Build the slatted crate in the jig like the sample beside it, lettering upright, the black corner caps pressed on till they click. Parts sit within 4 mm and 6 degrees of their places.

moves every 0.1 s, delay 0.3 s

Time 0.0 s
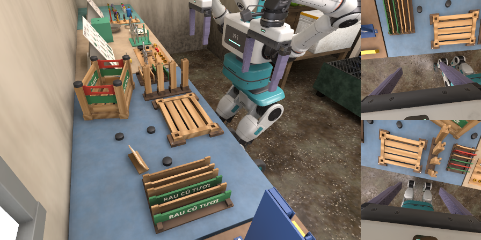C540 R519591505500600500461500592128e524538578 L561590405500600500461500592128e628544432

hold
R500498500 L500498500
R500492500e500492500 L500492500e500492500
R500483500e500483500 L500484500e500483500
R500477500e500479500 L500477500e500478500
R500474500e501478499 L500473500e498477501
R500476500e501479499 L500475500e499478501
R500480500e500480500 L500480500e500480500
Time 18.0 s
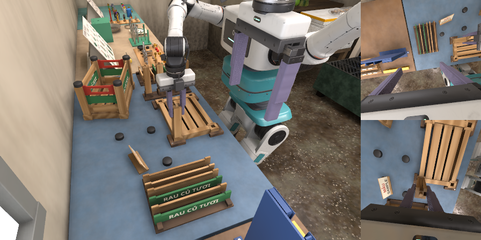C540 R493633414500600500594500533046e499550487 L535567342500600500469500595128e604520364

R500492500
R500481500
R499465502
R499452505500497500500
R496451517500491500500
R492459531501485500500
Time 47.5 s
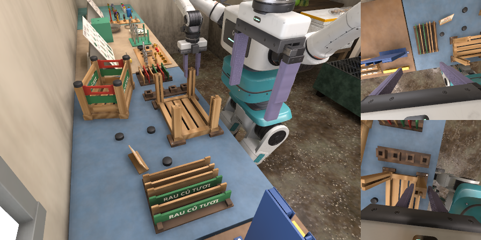C540 R511631492500600500594500534047e493545562 L535567342500600500469500595118e604521364

R480480522 L500500500500500500460
R469492533 L500500500500500500473
R460501541
R456507546
R455510547e520526531
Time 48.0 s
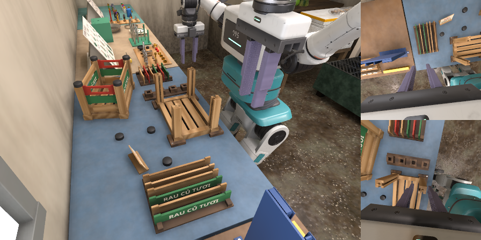C540 R506614497500600500594500534047e500543572 L535567342500600500469500595026e604520364

R455513547e519522524
R455515546e516521519 L500500500
R456518546e512518513
R456519545
R456523544
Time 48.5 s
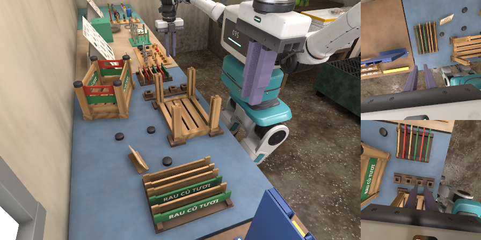C540 R485617519501600499594500533020e510559591 L535567342500600500469500595020e604520364

R458528542
R466537534
R476543525
R486539514
R493530505
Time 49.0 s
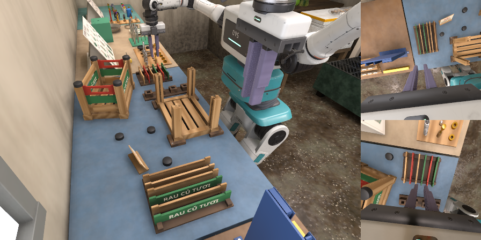C540 R459630546501600500594499533020e515567596 L535567342500600500469500595020e604521364

R497518501500500501500
R499508500
R500503500
hold
hold
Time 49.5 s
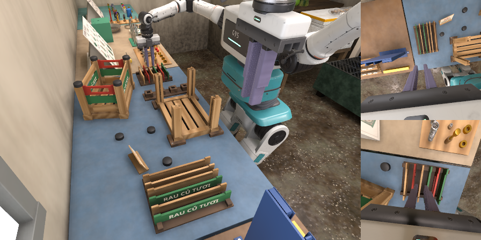C540 R452648553500600500594500533020e513571595 L535567342500600500469500595020e604521364

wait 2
L504502498500499500500
L510506495501496500500
L516511491502494500500
L521516489502492499500
L525521489503490499500
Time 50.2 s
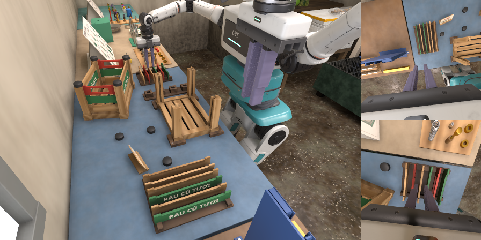C540 R452648553500600500594500533020e513571595 L536567342500600500468500595020e604521364

L527527490504489499500e523524486
L527534492505490498500e523530484
L525540496506490497500e521534484
L520544503506491497500e518538484
L513547510506493497500e514543483
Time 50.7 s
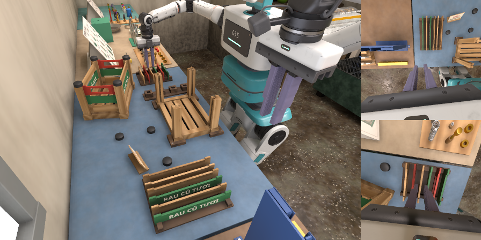C540 R452648553500600500594500533020e513571595 L548577337500600506453495588020e615530358

L505549516506496497500e507546483
Re499496499 L497548522505499497500e498547483
L490544528503501497500e490546484
L484538532502503498500e483545485
L479532535500506499500e477541486
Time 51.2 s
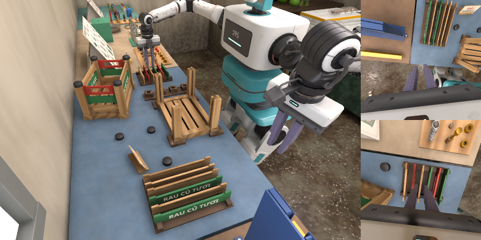C540 R452648553500600500594500533020e513571595 L556602340503598517441488580020e624552349

L475525537498508500500e471534489
Re500499499 L474519537496508501500e468528492
L475514535495508503500e466522494
L476509532494509504500e467515496
L479504529494508504500e470509497
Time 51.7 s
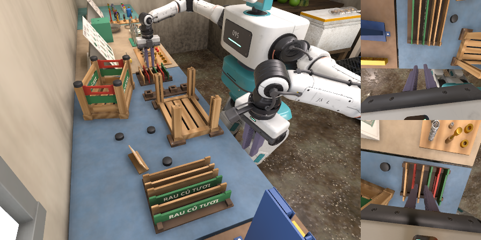C540 R452648553500600500594500533020e513570595 L547622358508598518447489584020e614575342

L483501525494507504500e472505499
L486501521495506504500e477502500
L489500516496505503500e482501500
L493499511497504502500e487502500
L496500506e493501500
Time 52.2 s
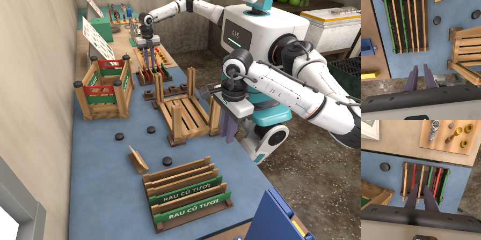C540 R452648553500600500594500533020e513570595 L535626373504600506460496591020e596584339

L498500502500501501500
hold
hold
hold
L493503498
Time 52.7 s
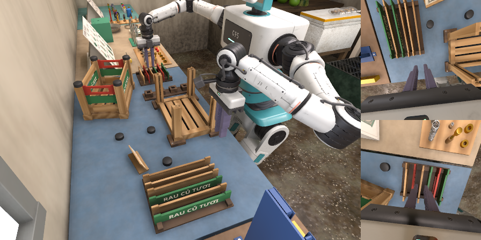C540 R452648553500600500594500533020e513570595 L531626380500600500467500594020e589584340

L484506494
L471511490e481504503
L459515486e475502504
L450518482e468506507
L447521481e466508509
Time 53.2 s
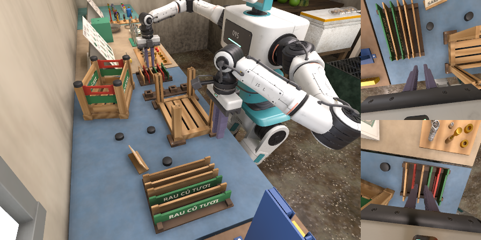C540 R452648553500600500594500533020e513570595 L528628379500600500467500594020e587585340

L452525483
L461526486499499501500
L476526491
L489522496
L496514498
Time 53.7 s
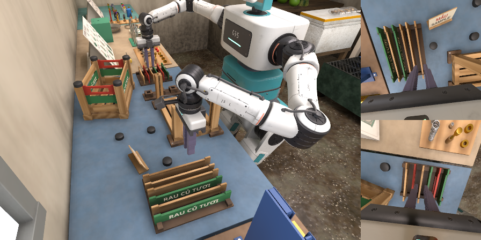C540 R452648553500600500594500533020e513570595 L502638370501600501467500594020e570588344

L499507500
L500503500
hold
hold
L498507500
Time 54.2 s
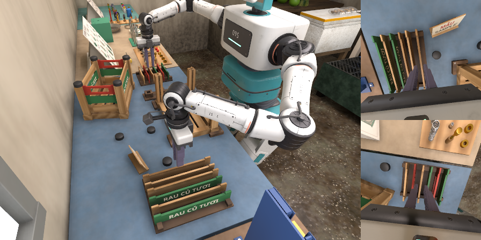C540 R452648553500600500594500533020e513570595 L496648367501600500466500594020e566592346

L497516501500501501500
L498526501
L500531500
L500526500
L500517500
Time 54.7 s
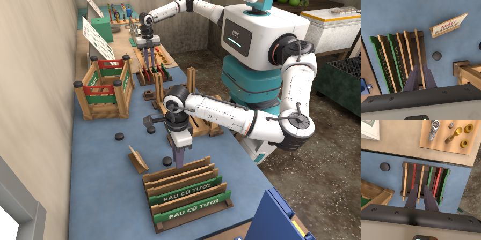C540 R452648553500600500594500533020e513570595 L495651367500600500466500594020e567593346

L500508500
hold
L500500500
L500500500500500500480
hold
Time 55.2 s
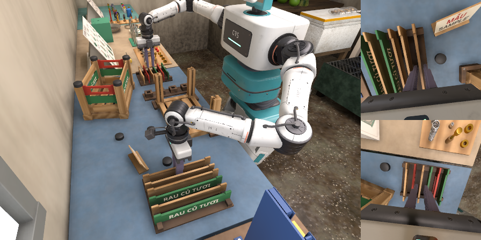C540 R452648553500600500594500533020e513570595 L495663368500600500467500594020e567598347

hold
hold
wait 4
L500492500
L500481500
L500465501
